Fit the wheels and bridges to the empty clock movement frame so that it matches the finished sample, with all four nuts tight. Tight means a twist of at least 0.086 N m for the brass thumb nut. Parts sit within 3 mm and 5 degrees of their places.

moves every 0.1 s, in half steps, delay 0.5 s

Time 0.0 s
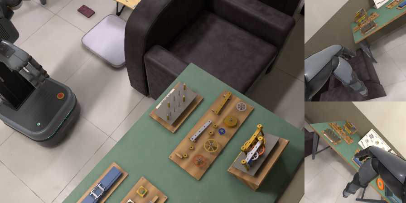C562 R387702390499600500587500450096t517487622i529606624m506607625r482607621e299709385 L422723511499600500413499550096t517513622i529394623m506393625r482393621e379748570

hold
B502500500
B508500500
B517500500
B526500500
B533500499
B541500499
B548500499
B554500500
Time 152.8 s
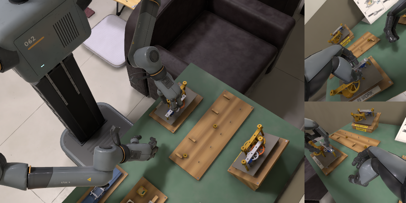C562 R476774354507574566595516472030t517523623i526570625m506570625r485571621e368708312 L501766390501600497427503568026t521474624i525431624m506432625r487460567e489699496

L477500469t502499500
L463500489
L467500510
L476500526
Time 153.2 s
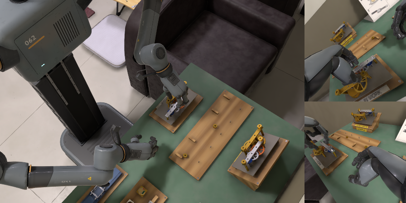C562 R476774354507574566595516472030t517523623i526570625m506570625r485571621e368708312 L507766392501600498427503568030t515478624i525431624m506432625r487460567e490696497

L492498530e497476523
L505498529t498504501
L518500527t497504501
L528502521t495502500
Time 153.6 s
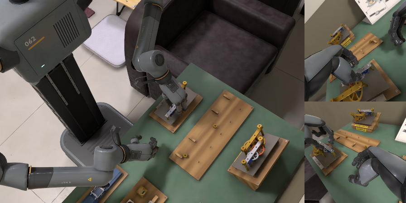C562 R476774354507574566595516472030t517523623i526570625m506570625r485571621e368708312 L504766385502600498427503568026t516474623i525431624m506432625r487460567e491702492

L535502505t495498499
L538502489t497496499
L523500468t499496499
L504500459t501497500
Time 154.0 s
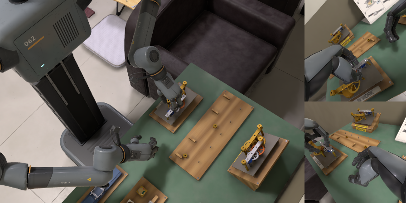C562 R476773354507574566595516472030t517523623i526570625m506570625r485571621e368708312 L501765390501600497427503568027t520475624i525431624m506432625r487460567e489698496

L479500468t502499500
L462500487
L464500509
L477500527
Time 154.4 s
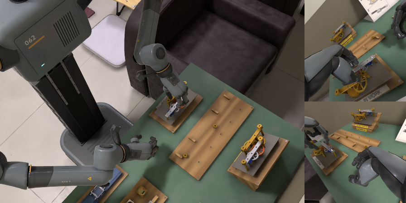C562 R476774354507574566595516472030t517523623i526570625m506570625r485571621e368708312 L507766392501600498427503568029t515477624i525431624m506432625r487460567e490696497

L493500532
L505500529e502472520
L517498525t496503501
L525498520
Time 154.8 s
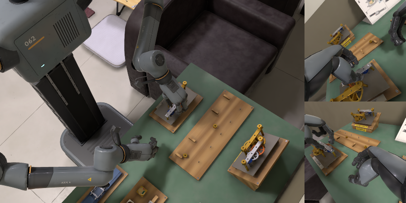C562 R476774354507574566595516472030t517523623i526570625m506570625r485571621e368708312 L504766385502600498427503568027t516475623i525431624m506432625r487460567e491702492

L522500510t496497500
Lt498495499
R499500498 L501500497
Lt500497499
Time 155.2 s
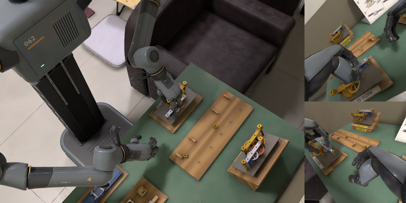C562 R476774354507574566595516472030t517523623i526570625m506570625r485571621e368708312 L501766390501600497427503568028t520476624i525431624m506432625r487460567e489699496

L501498497
L515500494t502497500
L527502487t503497500
L520502470
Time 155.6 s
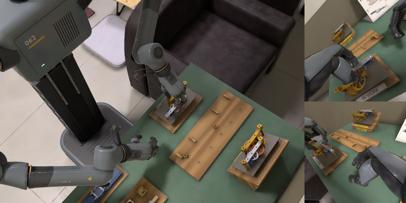C562 R477774354507574566595516472030t517523623i526570625m506570625r485571621e368708312 L504766393501600498427503568029t515477624i525431624m506432625r487460567e490695498

L504502459t502499500
L480500470t501501500
L463500489
L462500511
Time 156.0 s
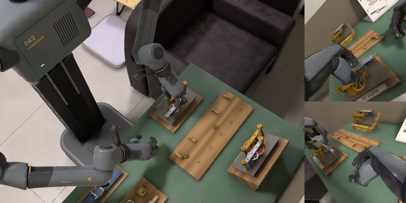C562 R476773354507574566595516472030t517523623i526570625m506570625r485571621e368708312 L505766393501600498427503568028t514476623i525431624m506432625r487460567e490695498

L476500526
R501500502 L495500531
L507498528t498503500
L519498524t496503500
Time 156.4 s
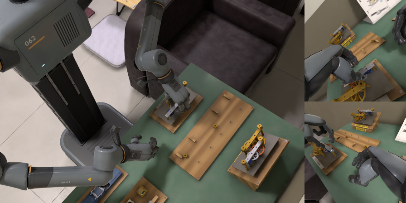C562 R476774354507574566594516472030t517523623i526570625m506570625r485571621e367708312 L506766386501600498427502568025t517473624i525431624m506432625r487460567e492700492

L527500519t494501500e509474508
L535502505
L538502489t496495499
L523500468t499495499
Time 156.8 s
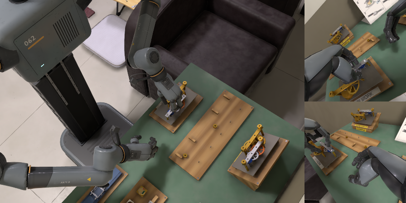C562 R476774354507574566595516472030t517523623i526570625m506570625r485571621e368708312 L501766389501600497427503568025t520473623i525431624m506432625r487460567e489700496

L503500457t501498500
L479500468t502499500
L462500487t502500500
L463500512
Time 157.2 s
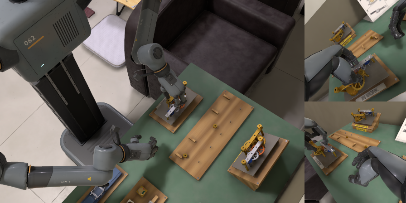C562 R476773354507574566595516472030t517523623i526570625m506570625r485571621e368708312 L505766393501600498427503568031t515479624i525431624m506432625r487460567e490695498

L477500527
L492500530t500502501
L507500528t498505501
L518500527t496505501
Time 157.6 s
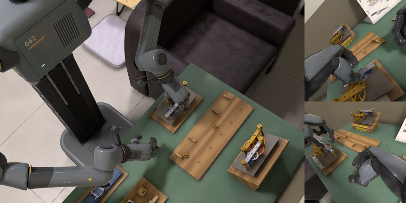C562 R476774354507574566595516472030t517523623i526570625m506570625r485571621e368708312 L506766386501600498427502568027t515475623i525431624m506432625r487460567e492700492

L528500521t495503500
L536502507t494499500e512482500
L539502491t496496499e516492488
L524502470t499495499e514512476
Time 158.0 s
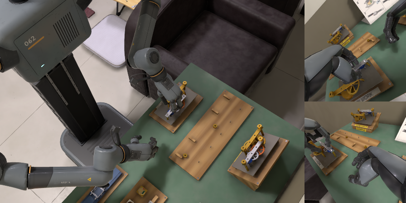C562 R476774354507574566595516472030t517523623i526570625m506570625r485571621e368708312 L501766389501600497427503568024t520471623i525431624m506432625r487460567e489700495

L503502457t501497500e509528464
L478500466t502498500
L462500487
L465500511
